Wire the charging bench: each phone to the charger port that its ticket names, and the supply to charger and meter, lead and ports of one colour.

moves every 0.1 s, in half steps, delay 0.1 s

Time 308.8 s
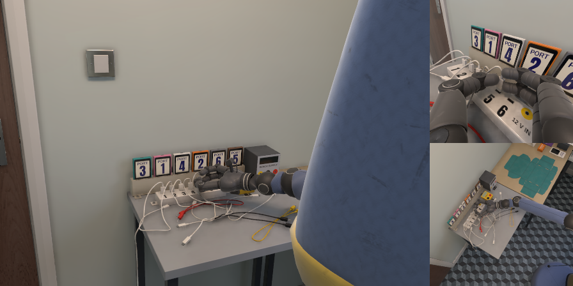C518 R495627556414517549547487587003t500485660i515509659m485512659e612582416

R500504497
R502502499
hold
R500500500
hold
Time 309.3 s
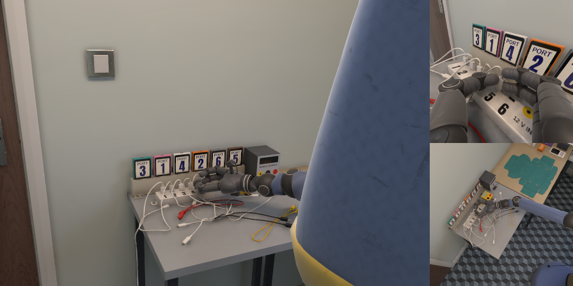C518 R495628556414517548547487587003t500485660i515509659m485512659e612582417

R499500498
hold
R499500496
hold
R502500496
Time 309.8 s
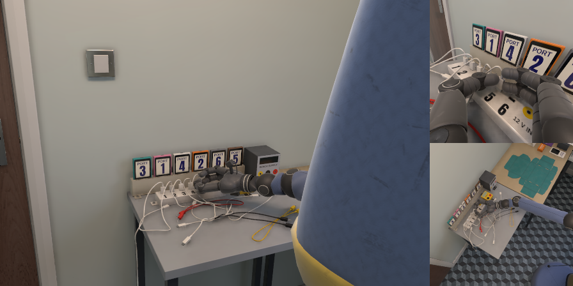C518 R495628555414517548547487587003t500485660i515509659m485512659e612582416

hold
hold
R499500498
hold
R500500497
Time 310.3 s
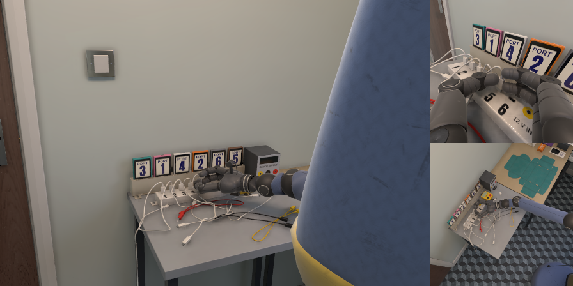C518 R495628555414517548547487587003t500485660i515509659m485512659e612582417

hold
hold
R500504497
R500510497t500512492i500494497m500491497
R500514497
R500518497
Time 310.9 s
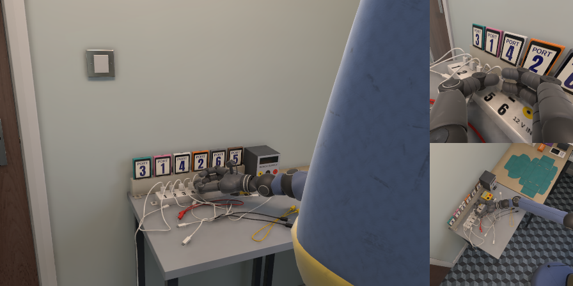C518 R495628556414516548547487587003t500485660i515509659m485512659e611581417

R501522494
R501522494
R501524492
R501524492
hold
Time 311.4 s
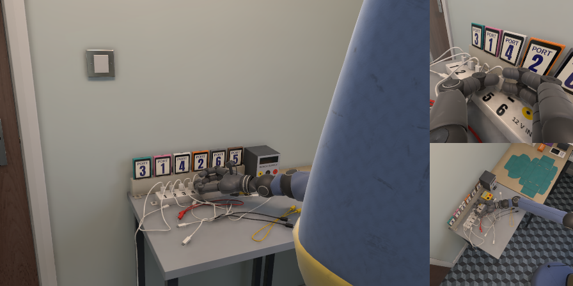C518 R495629556414516549547487587005t500485660i515511660m485512659e610581418

hold
hold
hold
hold
R504514488503500500500
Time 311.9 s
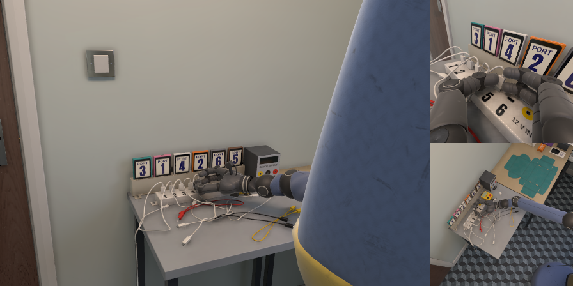C518 R495629557414516549547487587005t500485660i515512661m485512659e610581418

R504506485508502501500
R504504485514502502500
R504502485516504506500
R504502488516504506500
R502502489513502505500
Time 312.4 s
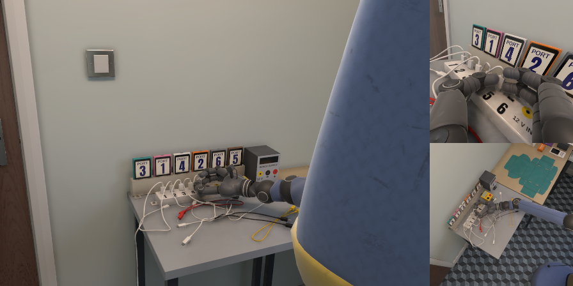C518 R495629555415508552549478584005t500484661i515511660m485512659e610583415

hold
hold
hold
hold
hold
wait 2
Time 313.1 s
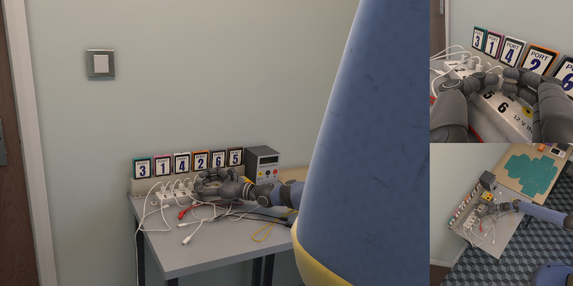C518 R495629555415505552550476583005t500484661i515511660m485512659e610583415

R499502496500496500500
R498500497500494500500
R499500498500492500500
R499500498500498500500
R499500498500506500500
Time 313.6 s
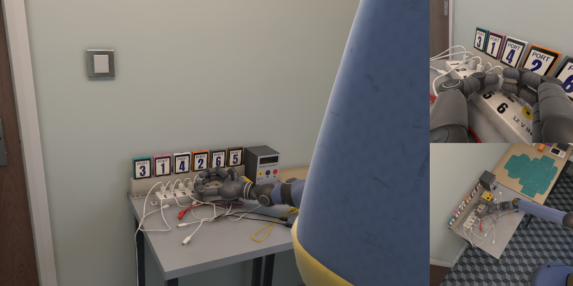C518 R495629555413505549547476585004t500484661i515510660m485512659e611581418

R498500494500510500500
R498498494500510500500
hold
R499500496500500500500
R500500497500496500500
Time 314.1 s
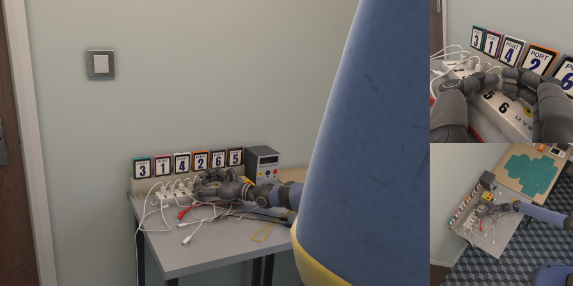C518 R495629555416505554551476582004t500484661i515510660m485512659e609583413

hold
hold
hold
R499506496
R499512496
R499516496
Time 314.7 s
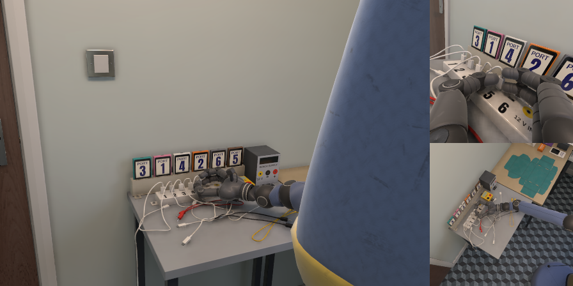C518 R495629555415505553550476583004t500484661i515510660m485512659e609583415

R499520496
R500522497
R500516497
R501516494
R501520494
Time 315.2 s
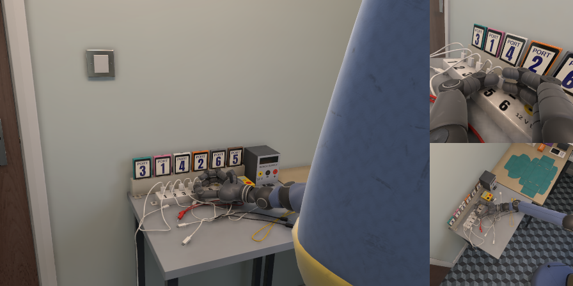C518 R495630555415505552550477583004t500484660i515510660m485513659e609582416

R501522494
hold
R501522494
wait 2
R501512494
R501504494i500491495
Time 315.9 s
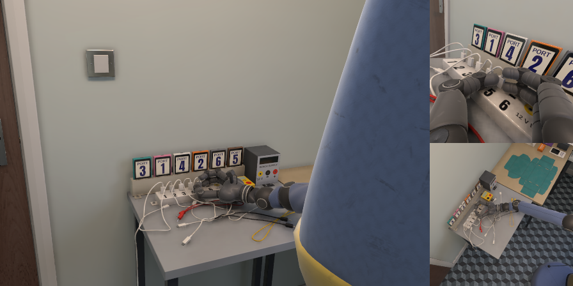C518 R495631555415505552550477583005t500484660i515511660m485512659e608582416

Rt500508494i500496497m500494498
R501502494t500500497i500504499m500502500
Rt500494499i500509500m500507501
Rt500494499i500510500m500508501
Rt500494500i500508501m500508501
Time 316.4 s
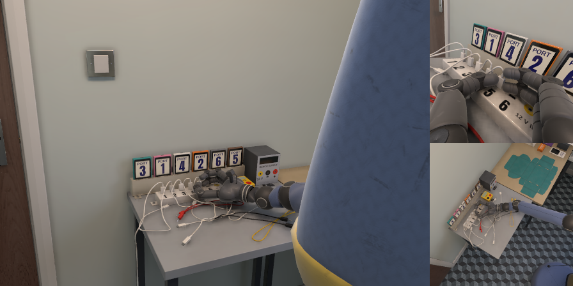C518 R495631556415505553550477583013t500482659i515517660m485517660e609582415

Rt500494499i500503500m500503500
R500502493
hold
Rt500496501
hold
Rt500496502
hold
R500502493t500496502i500501500m500501500
